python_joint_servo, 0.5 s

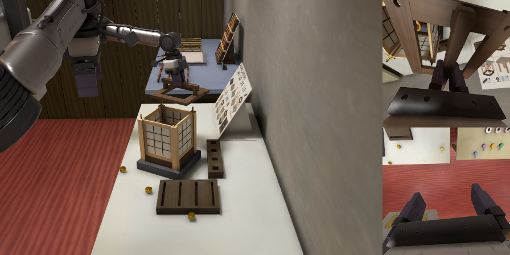R joints 109 57 -74 134 121 -105 77, 319 -227 589, 0 0 -100, 9 -100 0, 94. L joints 70 71 -77 92 87 -72 -16, 526 472 333, 18 -13 -98, 59 81 0, 16. Torso joints 476. Base. Camera 499 -983 854, 5 89 -45, 100 -6 -2
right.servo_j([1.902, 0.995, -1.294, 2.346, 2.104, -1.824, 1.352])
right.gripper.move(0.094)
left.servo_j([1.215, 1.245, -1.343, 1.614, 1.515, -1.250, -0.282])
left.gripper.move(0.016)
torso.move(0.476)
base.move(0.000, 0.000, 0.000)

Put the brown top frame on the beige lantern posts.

right.servo_j([1.901, 0.992, -1.294, 2.344, 2.102, -1.822, 1.353])
left.servo_j([1.218, 1.245, -1.341, 1.610, 1.516, -1.253, -0.287])
left.gripper.move(0.007)
base.move(-0.008, -0.128, 0.070)
